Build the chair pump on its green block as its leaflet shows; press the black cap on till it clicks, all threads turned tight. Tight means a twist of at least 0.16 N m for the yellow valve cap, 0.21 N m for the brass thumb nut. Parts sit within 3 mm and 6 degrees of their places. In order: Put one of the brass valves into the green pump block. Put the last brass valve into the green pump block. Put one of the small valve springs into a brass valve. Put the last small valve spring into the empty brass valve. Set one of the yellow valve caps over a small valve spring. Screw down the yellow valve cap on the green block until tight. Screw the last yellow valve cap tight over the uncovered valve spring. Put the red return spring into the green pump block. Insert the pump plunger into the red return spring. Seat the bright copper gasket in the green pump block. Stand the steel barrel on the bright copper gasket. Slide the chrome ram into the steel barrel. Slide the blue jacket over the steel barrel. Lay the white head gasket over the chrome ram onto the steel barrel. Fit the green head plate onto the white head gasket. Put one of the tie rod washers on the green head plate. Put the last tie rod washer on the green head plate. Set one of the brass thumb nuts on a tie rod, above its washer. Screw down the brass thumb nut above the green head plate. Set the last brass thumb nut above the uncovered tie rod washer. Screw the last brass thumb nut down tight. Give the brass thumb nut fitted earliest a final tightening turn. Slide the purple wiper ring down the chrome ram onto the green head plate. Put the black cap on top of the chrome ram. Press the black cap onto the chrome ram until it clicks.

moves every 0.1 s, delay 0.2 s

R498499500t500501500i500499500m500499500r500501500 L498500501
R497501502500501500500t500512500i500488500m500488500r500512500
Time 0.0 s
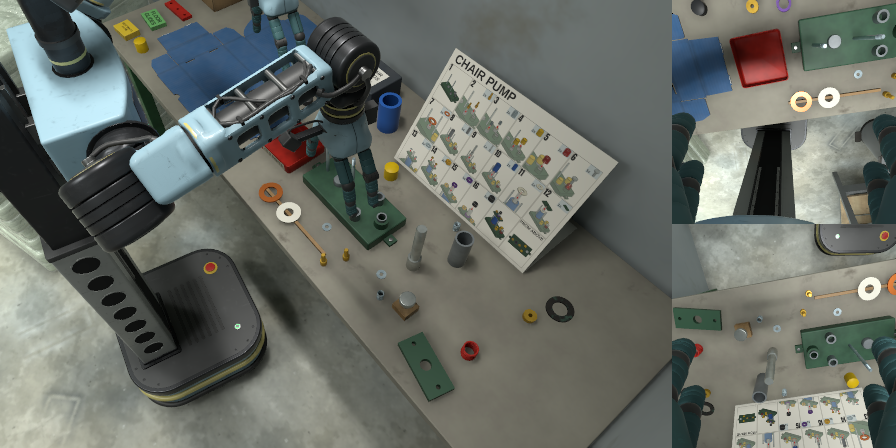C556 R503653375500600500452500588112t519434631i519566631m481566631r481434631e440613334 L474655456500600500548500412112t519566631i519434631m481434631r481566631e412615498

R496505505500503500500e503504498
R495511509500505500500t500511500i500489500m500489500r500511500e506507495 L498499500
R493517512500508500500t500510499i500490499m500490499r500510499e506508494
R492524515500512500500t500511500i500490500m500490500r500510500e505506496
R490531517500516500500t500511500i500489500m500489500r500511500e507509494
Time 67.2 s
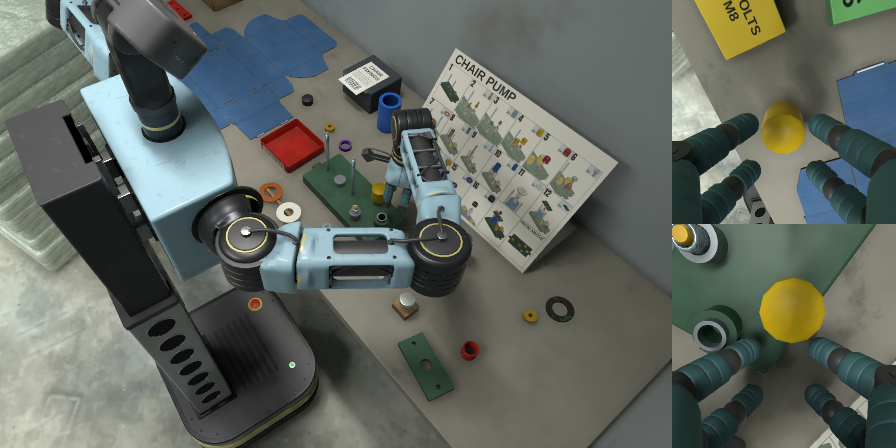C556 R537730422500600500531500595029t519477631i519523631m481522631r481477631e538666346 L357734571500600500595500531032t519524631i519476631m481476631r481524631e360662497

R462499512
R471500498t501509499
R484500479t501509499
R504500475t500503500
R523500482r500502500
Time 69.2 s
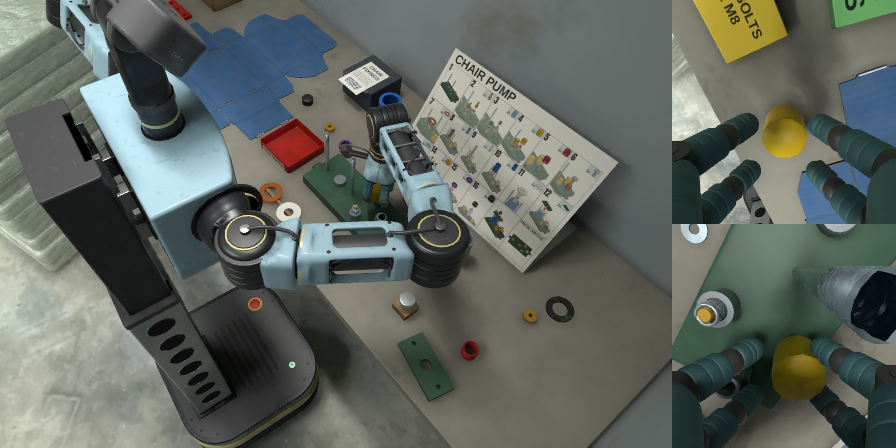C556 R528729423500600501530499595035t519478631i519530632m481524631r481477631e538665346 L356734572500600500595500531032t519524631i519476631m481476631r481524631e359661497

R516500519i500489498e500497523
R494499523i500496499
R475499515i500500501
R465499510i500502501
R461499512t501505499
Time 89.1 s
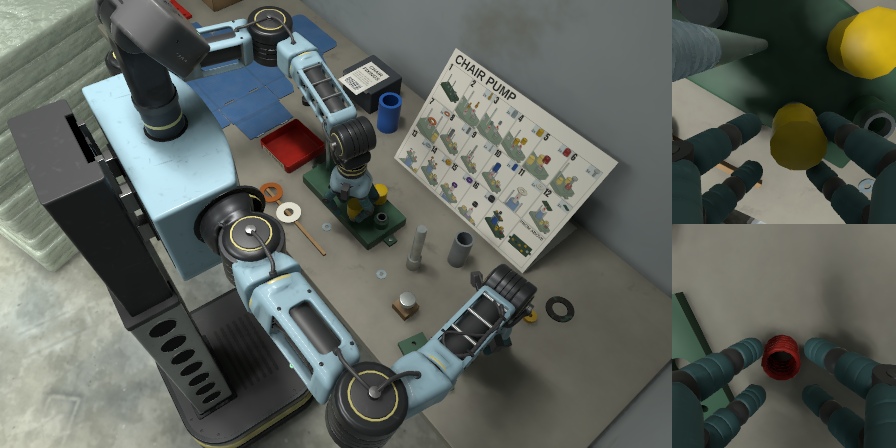C556 R568735339500600501599500514026t519479631i519521631m481520631r481479631e509665290 L509730410500600500595500467033t520530632i519480630m481480630r481520630e467667473

L523499505t500505502i500488504m500489504r500512504
R500500502 L515500523
L512500535i500482506m500485505
L515501544i500484504
L504502542i500495501
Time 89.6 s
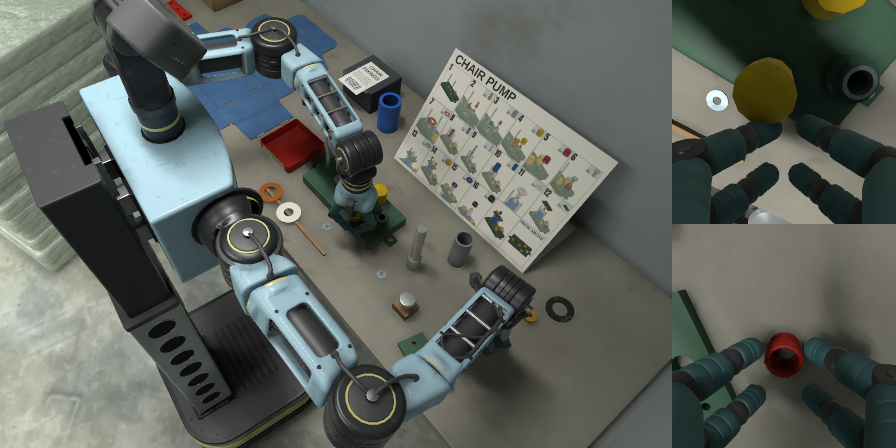C556 R567735338500600501599500514026t519479631i519521631m481520631r481479631e509665290 L511729404499600499594500467013t519518630i519489628m481485629r481515629e469667469

L483502523i500504500
L476500497i500505499r500501500
L481499475i500505499
L484499465i500505499r500494499
L482499463
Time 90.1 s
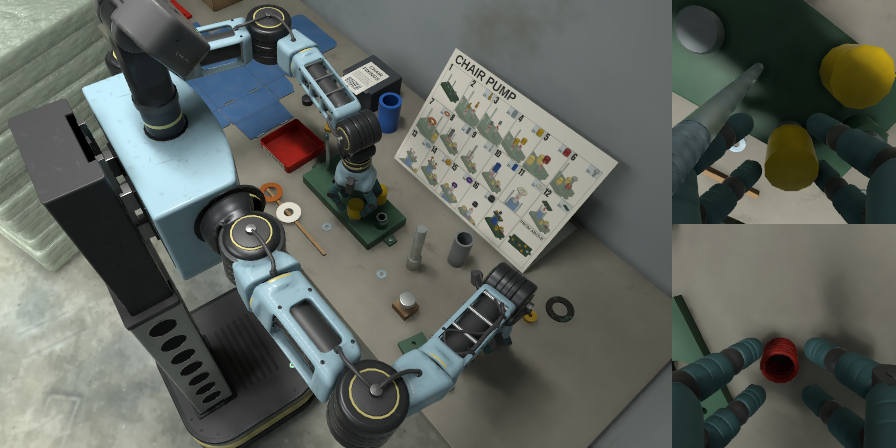C556 R568736339500600500599500515026t519479631i519521631m481520631r481479631e509665290 L511730417500600500595500468033t519522631i519473632m481477631r481528632e465667478

L496500471t499491499r500499500
L517500483t499491498
L523500504t499497499
L515500522
L511499534t500502500
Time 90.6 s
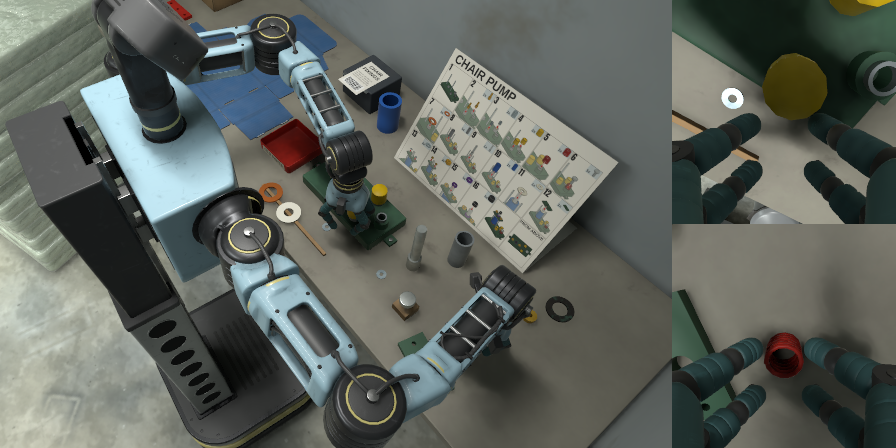C556 R567735338500600501599500514026t519479631i519521631m481520631r481479631e509665290 L508730404500600501594500467029t519522631i519477631m481477631r481522631e469667470

L514499539
L500500531i500510499
L480500518i500511498
L475499498i500504499m500502500
L482499478
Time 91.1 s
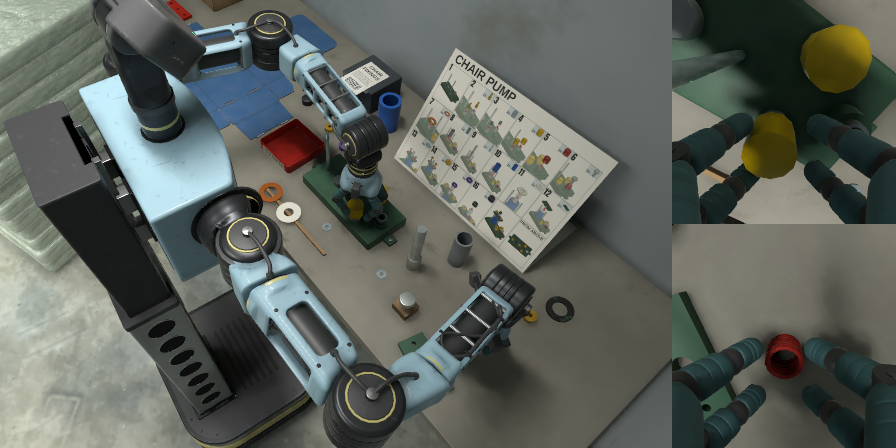C556 R567735339500600501599500514026t519479631i519521631m481520631r481479631e509665290 L514730415499600499595500467032t518523631i519475632m481475631r481522631e467667474

L485499467i500499500r500496499
L482500462t499496500
L495500469t499491500
L516500482t499490499
L524499504t500497499
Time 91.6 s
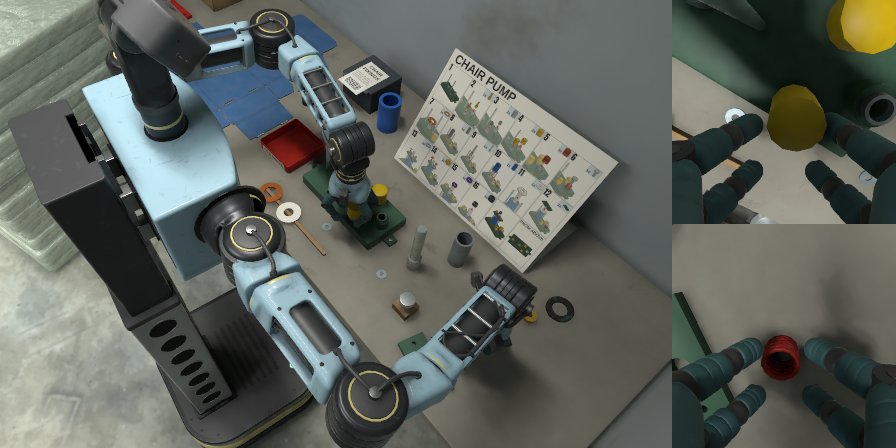C556 R568736338500600501599500514026t519479631i519521631m481520631r481479631e509665290 L508730408500600500594500467035t519529632i519478631m481477631r481523631e467667473

L516500523
L512499535t500502500
L514499539
L500500531i500509499
L480500518i500511499
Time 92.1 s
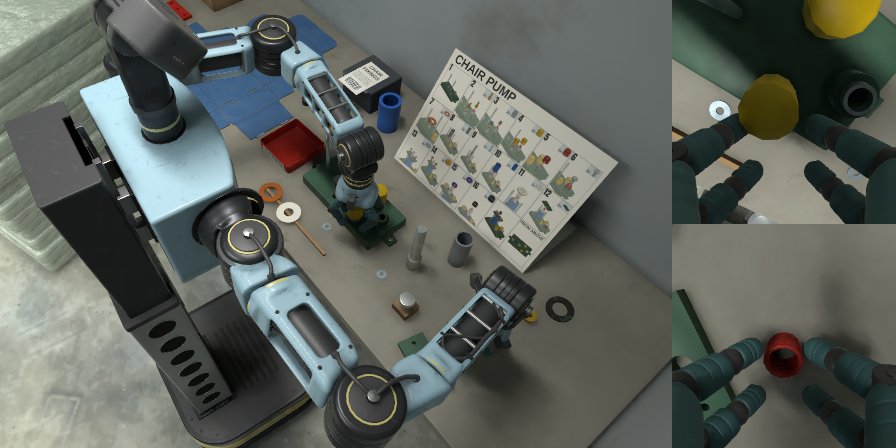C556 R567735338500600501599500514026t519479631i519521631m481520631r481479631e509665290 L512729409499600500595501468036t518521631i519469632m481477631r481523631e468667471

L475500498i500504499
L482500479i500501500
L485500467i500499500
L482500462
L495500469t499491499
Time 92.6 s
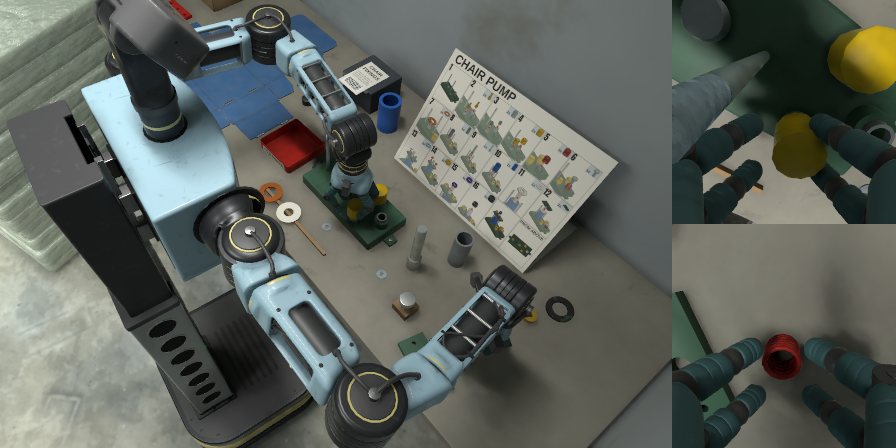C556 R568735339500600501599500514026t519479631i519521631m481520631r481479631e509665290 L509730415500600500595500468031t519526632i519479631m481477631r481525631e466666477

L516499482t500491498
L523499504t500497499
L516500523t500501500
L511500534
L514500539
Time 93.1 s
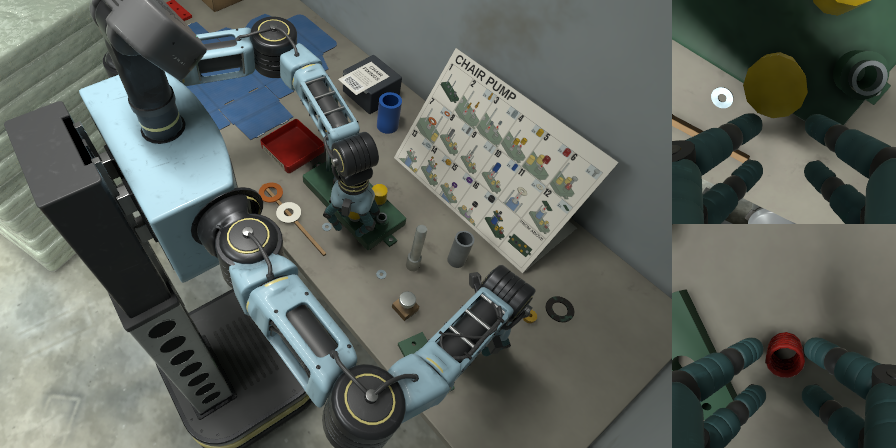C556 R567735338500600501599500514026t519479631i519521631m481520631r481479631e509665290 L511730405499600500594501467027t518521630i519477631m481477631r481523631e469667469

L500500531i500509498
L480500518i500511498
L475499498i500504499
L482499479i500501500
L485500467
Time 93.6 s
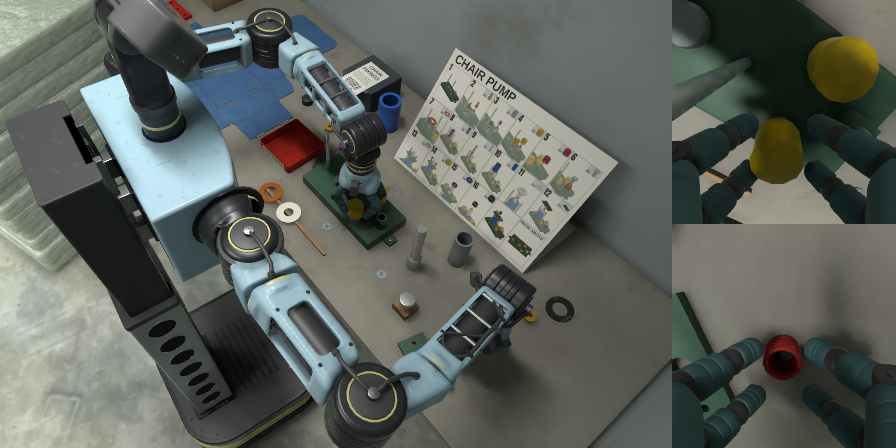C556 R568735338500600501599500514026t519479631i519521631m481520631r481479631e509665290 L512730416500600500595500467029t518523631i519477631m481476632r481523631e466667477

L482500462
L495500469t499491499
L517499482t500490498i500499500
L524499504t500496499
L516500523t501500500
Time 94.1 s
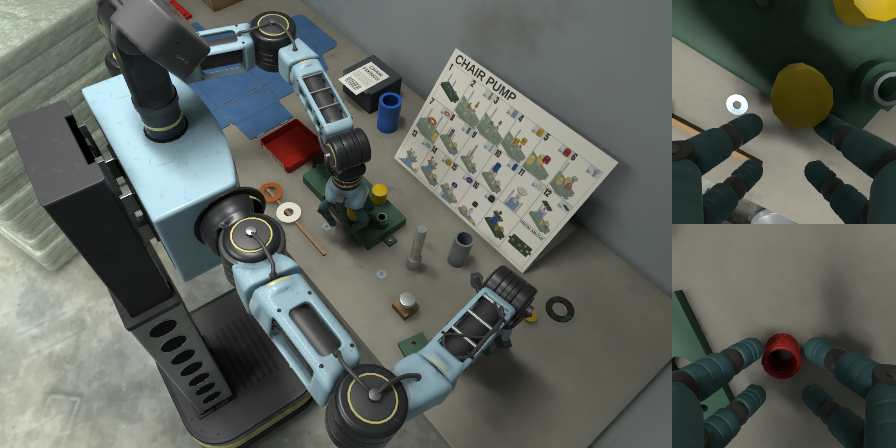C556 R568735338500600501599500514026t519479631i519521631m481520631r481479631e509665290 L506730405500600501594500467030t518525631i519478631m481477631r481523631e468667472

L511500534t500502500
L514499539t500502501i500504500
L508499527i500510499
L495499511i500511499
L488499502i500505499
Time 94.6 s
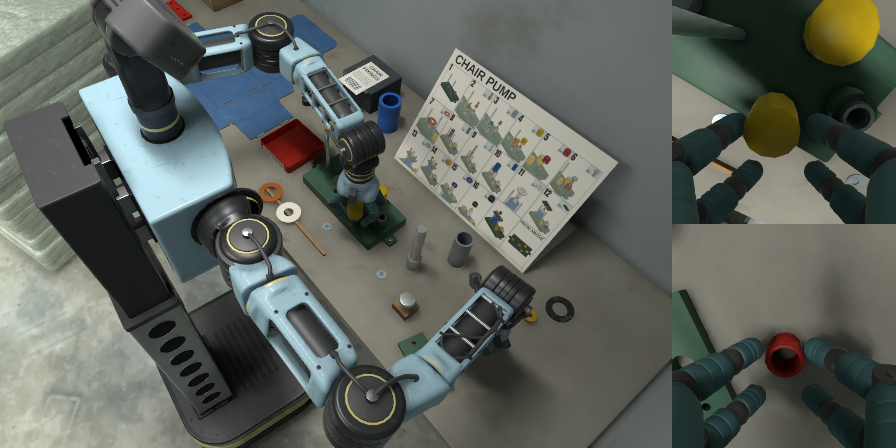C556 R567735338500600501599500514026t519479631i519521631m481520631r481479631e509665290 L513729412500600500595500468036t519522631i519469632m481477631r481523631e467667473

Li500501500m500504499
L494499500i500499500
hold
hold
Li500499500
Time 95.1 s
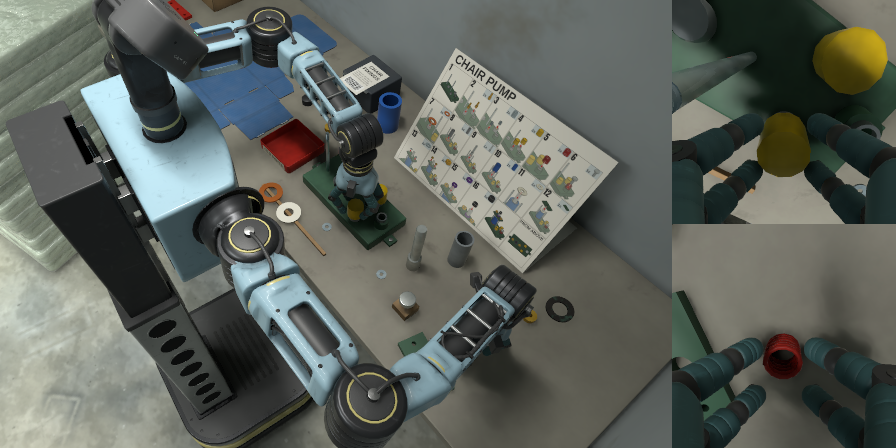C556 R567735338500600501599500514026t519479631i519521631m481520631r481479631e509665290 L512729415500600500594500467028t519523631i519479631m481477631r481523631e466667476

hold
Re503493502 L495500503e499496502
L487500507
L484500503
L489501488
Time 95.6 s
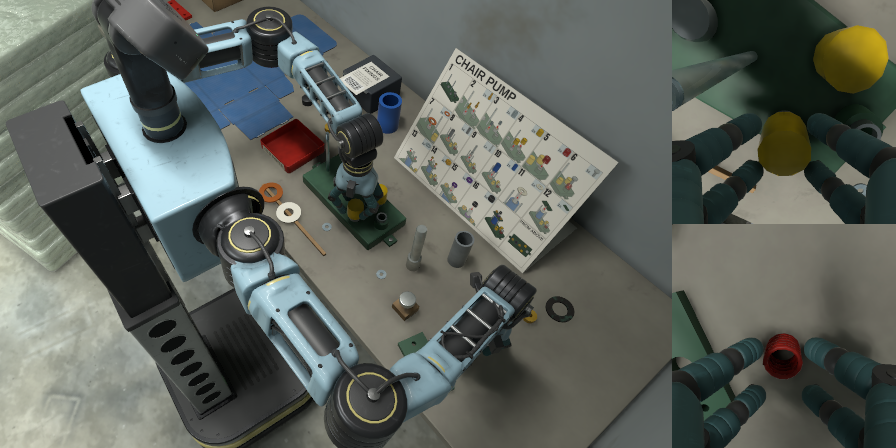C556 R567735338500600501599500514026t519479631i519521631m481520631r481479631e509665290 L512729415500600500594500467029t519523631i519478631m481478631r481523631e466666476

L491501474t500498499
L485500464r500495499
L487500464t499492498r500498500
L506500474t499489498
L522499493
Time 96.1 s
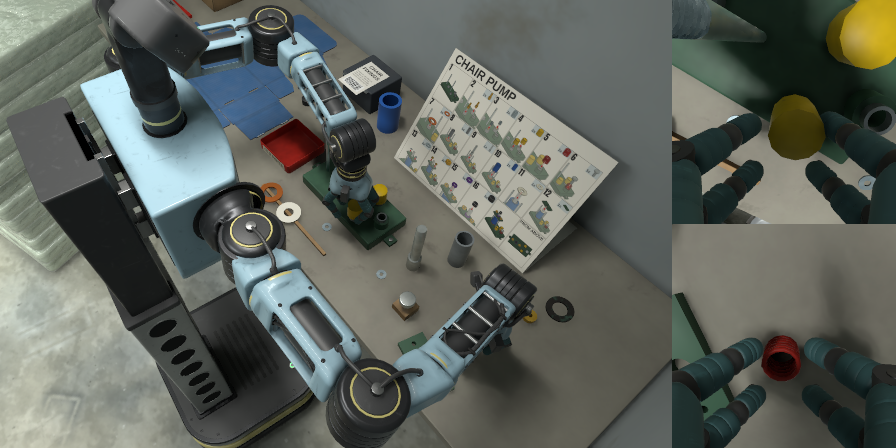C556 R568736339500600500599500514026t519479631i519521631m481520631r481479631e509664290 L508730410500600500595500467037t520530632i519478631m481478631r481523631e467665474

L520499514t500499500
L513499529t500502501
L513499537
L509500536i500507499
L490500526i500511498
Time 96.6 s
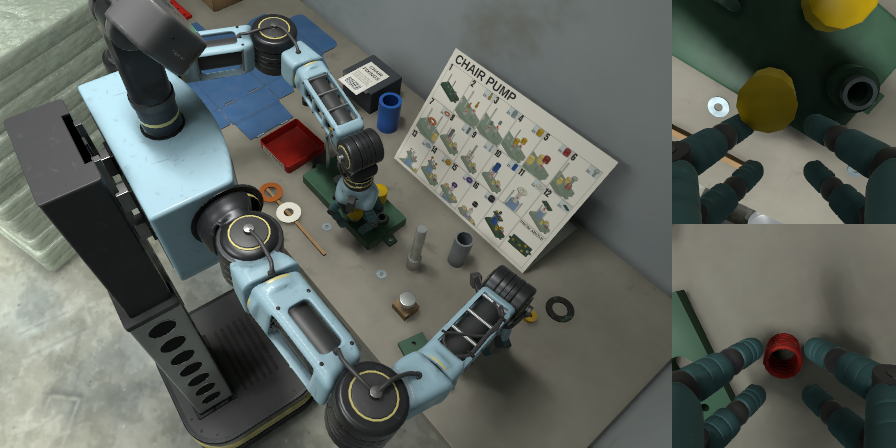C556 R567735338500600501599500514026t519479631i519521631m481520631r481479631e510664290 L512729409499600500595501467036t519521631i519469632m481478631r481522631e468666472

L475500507
L478499487i500502500
L484499472
L483499464
L487499464t499494499i500499500
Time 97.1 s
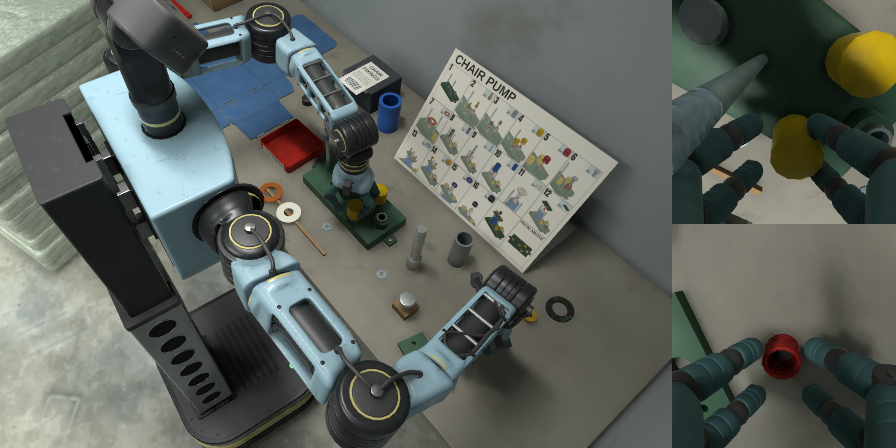C556 R568736338500600501599500514026t519479631i519521631m481520631r481479631e510664290 L510730416500600500595500468029t519524632i519479631m481477631r481526632e465665478

L506499474t499490498
L521499493t499493498
L520500514t500498500
L513500530t500501500
L513500537
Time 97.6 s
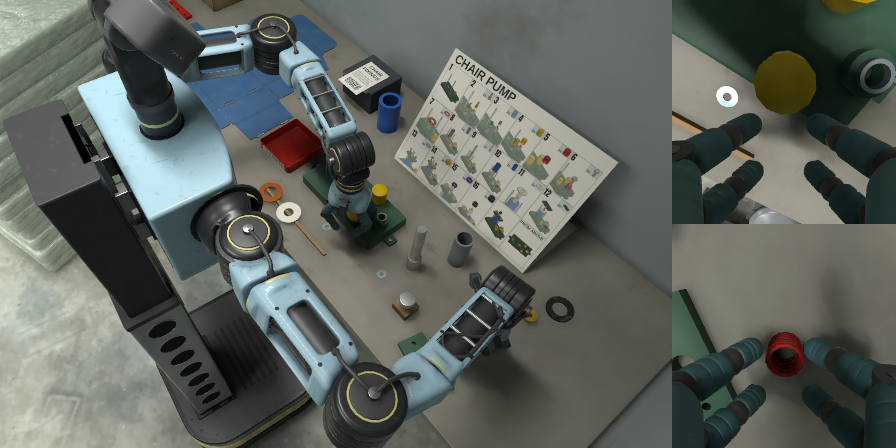C556 R567735338500600501599500514026t519479631i519521631m481520631r481479631e509664290 L509729404500600501594500467028t519521631i519478631m481478631r481522631e469666469

L509500536i500508499
L489500525i500511498
L475499507
L478499487i500502500
L485499472i500499500m500501500
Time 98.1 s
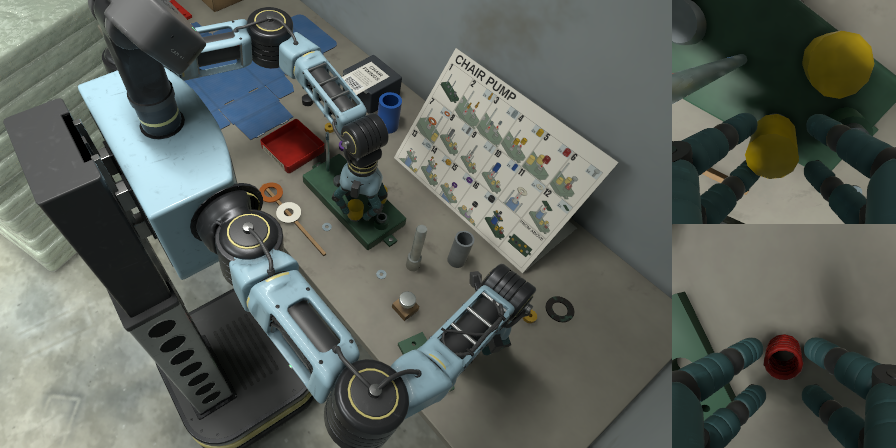C556 R567735339500600501599500514026t519479631i519521631m481520631r481479631e510664291 L514730416500600500595500467030t519522631i519476631m481475631r481522631e466666475

L483500464
L487500464t499494499
L506499474t499491499
L521499493t499493499
L520500515t500499500
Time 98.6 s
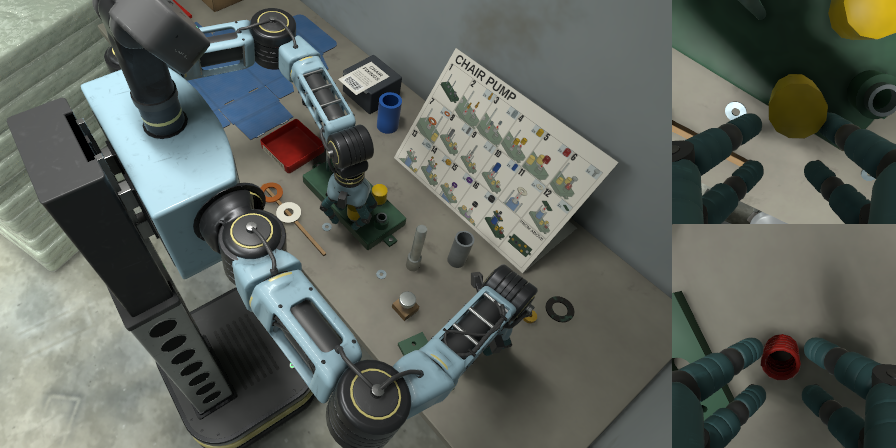C556 R568736338500600501599500514026t519479631i519521631m481520631r481479631e509664290 L507730407500600500594500467033t519527631i519478631m481478631r481523631e468666472

L513500530
L513499537i500501500
L509500539i500505500
L490500529i500512499
L475500508i500509499
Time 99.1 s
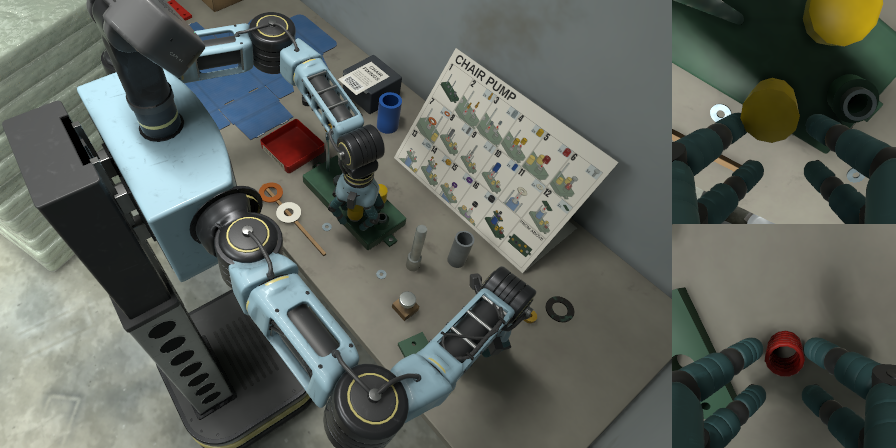C556 R567735338500600501599500514026t519479631i519521631m481520631r481479631e510664291 L513729412500600500595500468037t519522631i519469632m481478631r481522631e467666474

L478499487i500503499
L484499471i500500499
L483499463i500499500
L487499462
L505499470t498491499
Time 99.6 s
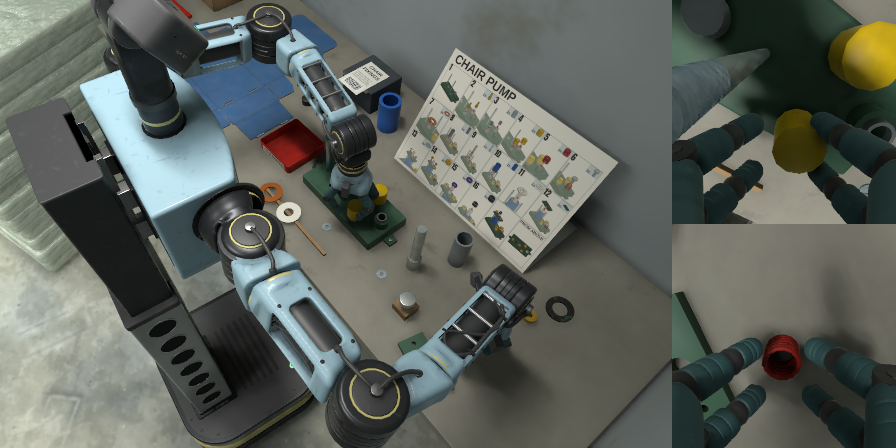C556 R568735339500600501599500515026t519479631i519521631m481520631r481479631e510664290 L509730414500600501595500468031t520526632i519479631m481477631r481524631e466665476

L520499491t499492498i500499500
L519500515t500498500
L513500531
L513500538t500501500
L513499535t500501500i500506499
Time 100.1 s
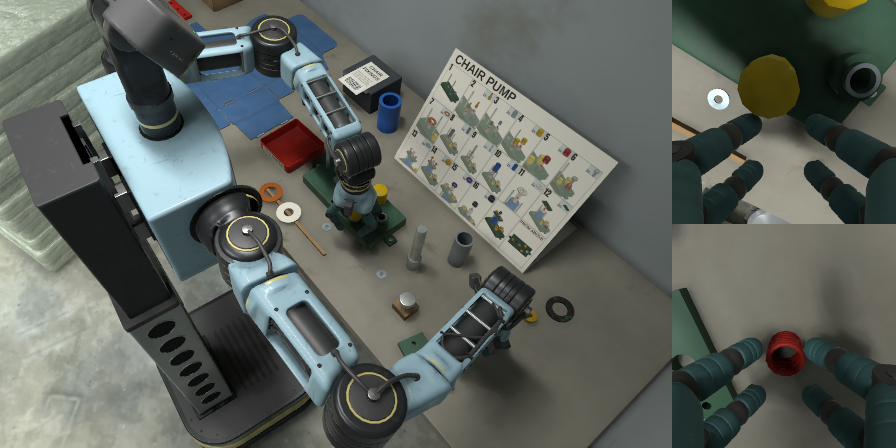C556 R567735338500600501599500514026t519479631i519521631m481520631r481479631e510664290 L512730406499600500594501467030t519521631i519475631m481477631r481522631e469666470

L502500520i500511499
L490500505t500498500i500504499m500504499r500496499
L489500501t500499500i500503500m500504499r500499500
Lt500495500i500505500m500501500r500495500
Lt500495500m500498500r500496500
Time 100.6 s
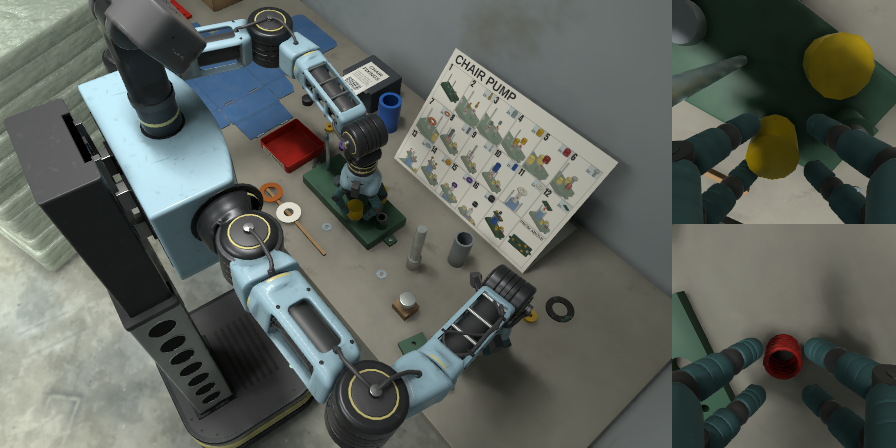C556 R568735338500600501599500514026t519479631i519521631m481520631r481479631e510664291 L514730415500600500595500468029t519522631i519477631m481476631r481522631e467666475

Li500505500r500495500
Lt500495500i500505500r500495500
Lt500495500i500505500r500495500
Lt500500501i500505500r500498500
Lt500498499i500503499m500503499r500497499
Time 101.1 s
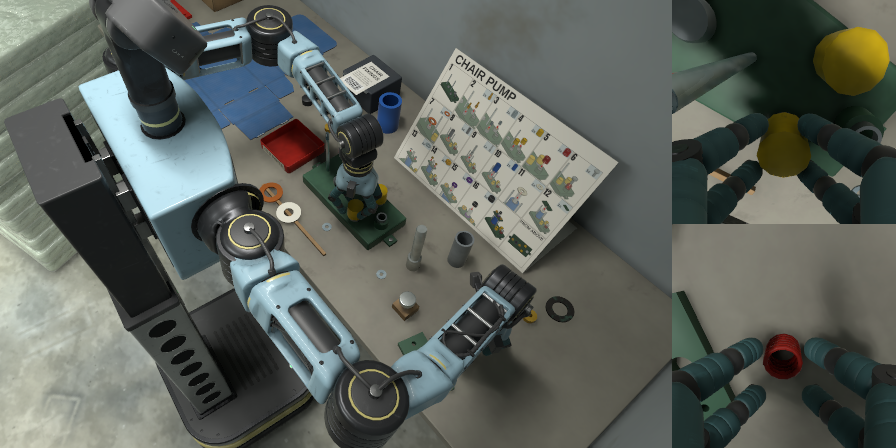C556 R568735338500600501599500514026t519479631i519521631m481520631r481479631e510664290 L512730415500600500594500467016t519515631i519483631m481477631r481516631e466666476

Lt500493497i500511496m500511497r500489496
L498500500t500487494i500518492m500519494r500481492
Lt500486494i500520490m500520493r500479490
L497499500500510500500i500520490m500514494
L497499500500529500500m500513495
L498499500500548500500t499489495m500512495
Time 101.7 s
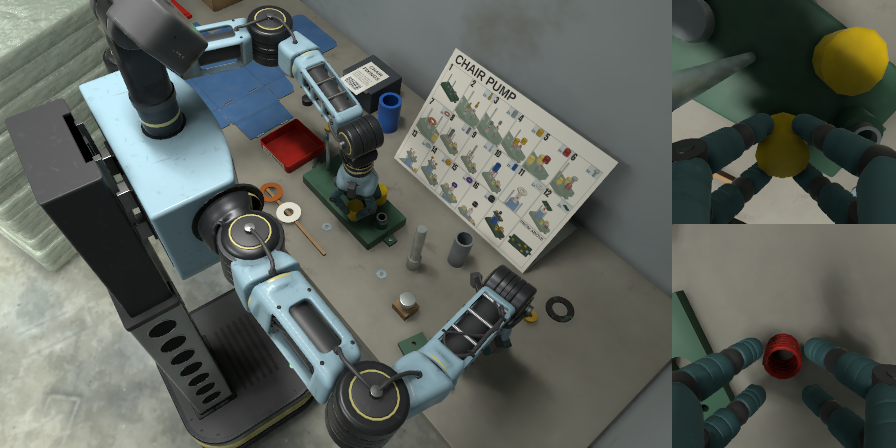C556 R568735338500600501599500514026t519479631i519521631m481520631r481479631e509664290 L512730415500600500594500467010t519512630i519486631m481485629r481513631e466666476

L498499500500560500500r500480490
L498498500500564500500
L498498500500565500500
L499498500500566500500
L500497500500567499500t496496498i500520491m500505497r500483492
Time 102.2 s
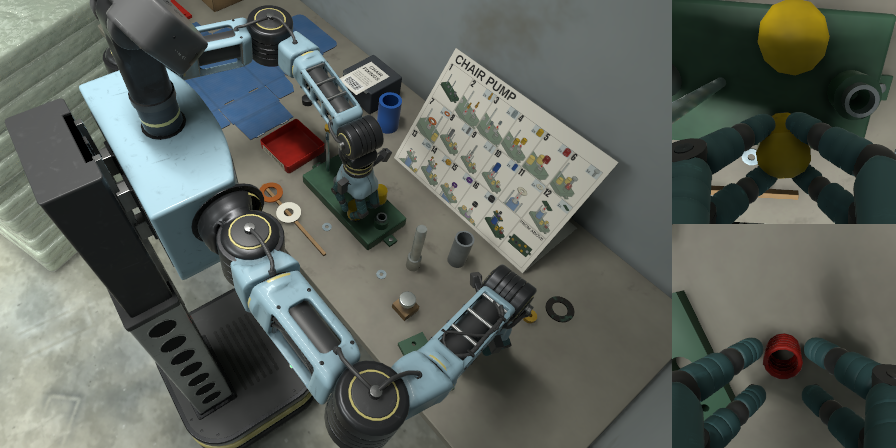C556 R567735338500600501599500514026t519479631i519521631m481520631r481479631e509664290 L512730415500600500559501420005t521508628i519486630m481490628r481512630e466666476

L500497499499559500500
L499497499500539500500
hold
L501497498500508500500
Lt495508504
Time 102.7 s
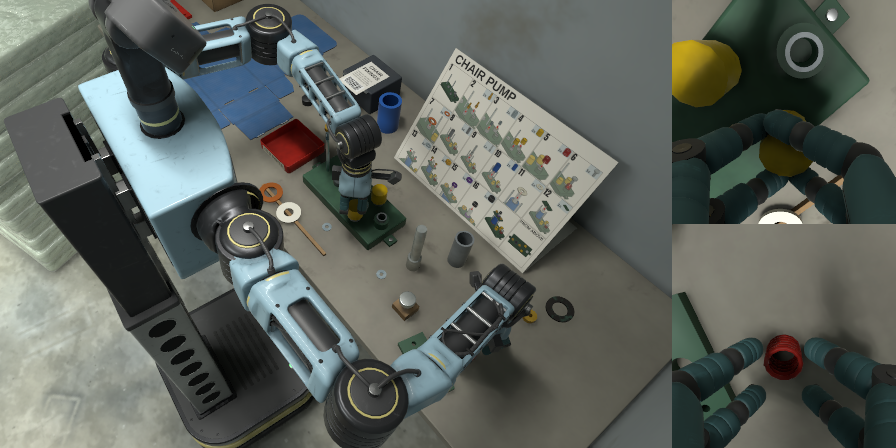C556 R567735339500600501599500515026t519479631i519521631m481520631r481479631e510664290 L511731416500600500480500402000t524495622i519485631m481497626r481510629e466665476

hold
R499500500 Lt496508504m500499499
R499506499 Lt496511505i500515494m500495501r500490495
R499512498499499500500t500504500i500496500m500496500r500504500 Lt496519507i500503498m500487503r500502499
R500517497 Lt496526508i500494500m500481505r500511501
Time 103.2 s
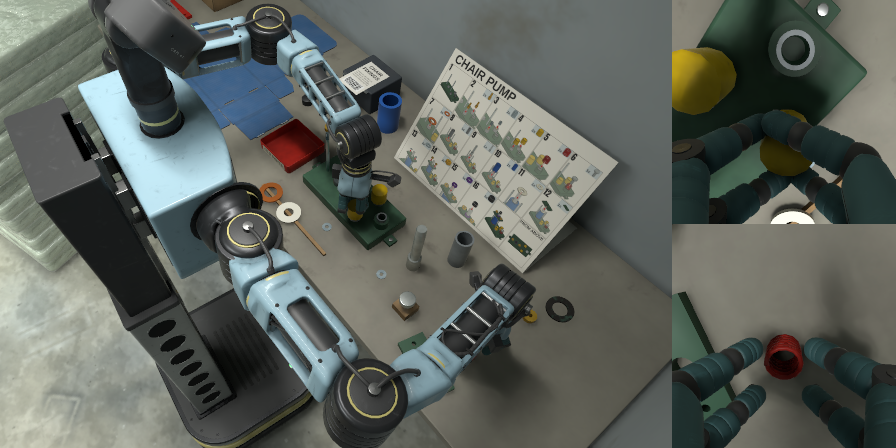C556 R567735339500600501599500514026t519479631i519521631m481520631r481479631e509664290 L511731416500600501477501403000t524494622i519485631m481498626r481510629e466665476

R499518498t500506500r500505500 Lt496528509i500493501m500478506r500512502
R499513498t500506500i500496500m500496500r500505500 Lt496535510i500492501m500473506r500512502
Rt500506500i500496500m500496500r500505500 Lt495540511i500495501m500469507r500507502
Rt500506499i500496500r500505500 Lt494546510i500498500m500464507r500502500
Rt500506499i500496500m500496500r500505500 Lt494529502m500477502
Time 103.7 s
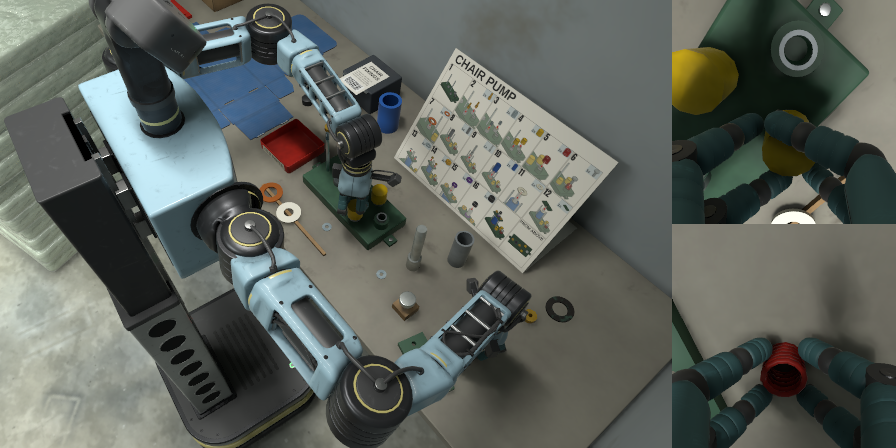C556 R567741338500600499599500515015t519486631i519517631m481516631r481484631e511664291 L512730416500600500478500403007t523501624i519478631m481491628r481522631e466665476

R498499501t500500499i500496500m500501500r500505500 Lt498498500
Rt500501500i500499500m500498500r500502500 Lt500486499m500494500
Rt500504498i500494497m500493497r500506497 Lt502484499m500499499
Rt500508497i500490496m500487495r500510495 Lt501491499m500501499
Rt500506498i500492497m500490496r500508496 Lm500504499
